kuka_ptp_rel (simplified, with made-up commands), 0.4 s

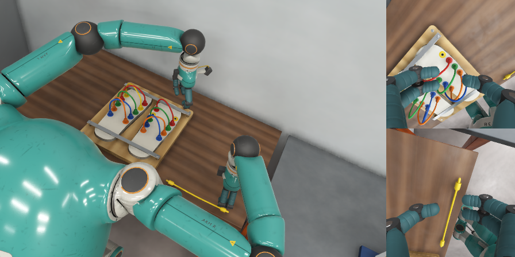R joints 132 132 -98 138 -79 88 17, 304 -413 849, -1 -1 -100, -96 -27 1, 32, tips 0 -25 129, 12 24 131, -12 24 131. L joints 141 16 -78 56 -73 97 -65, 505 -148 939, 0 0 -100, -73 -68 0, 32, tips 0 25 130, 12 -24 131, -12 -23 131. Torso joints 328. Base. Camera -255 -421 1752, 62 17 -76, 43 -89 15

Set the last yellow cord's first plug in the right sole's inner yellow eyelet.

R: PTP_REL {A1 -3.52, A2 4.15, A3 -5.68, A4 2.02, A5 -5.62, A6 -5.90, A7 -2.03}
R: GRIP(32.2)
L: PTP_REL {A1 -0.02, A2 0.01, A3 -0.01, A4 0.11, A5 -0.01, A6 -0.04, A7 0.08}
